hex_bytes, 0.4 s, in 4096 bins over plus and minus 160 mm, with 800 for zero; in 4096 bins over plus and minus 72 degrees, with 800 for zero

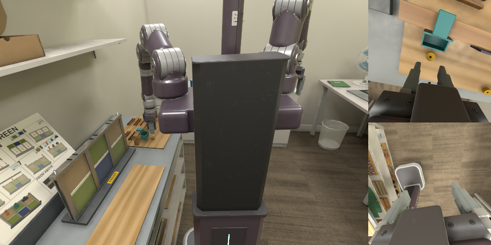R 486 350 926, 0 100 0, 100 0 -2, 94. L -223 603 1065, 0 100 0, 8 0 100, 40. Base. Camera 683, -2 47 88, 100 5 0

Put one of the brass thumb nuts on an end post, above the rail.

8008008008008008000008217FE86D800800800942800800800
